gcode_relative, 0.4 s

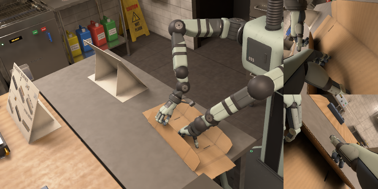R 552 -155 39, 16 0 -99, 99 5 16, 0, tips 54 80 67, 19 56 81, 4 59 87, -10 54 81. L 520 -4 14, 1 -1 -100, -17 99 -1, 81, tips 13 9 104, 18 -88 105, 3 -89 105, -10 -87 102. Base. Camera 1104 931 1090, -31 -76 -58, -87 46 -14

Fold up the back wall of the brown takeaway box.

T1 G91 G1 X0.9 Y0.6 Z34.9 A0.2 B-2.9 C1.4 S0.0
T1 M100 (ring) -1.0 -0.7 0.5
T2 M100 (thumb) -0.1 -1.1 -0.2
T2 M100 (middle) 0.2 1.4 0.7
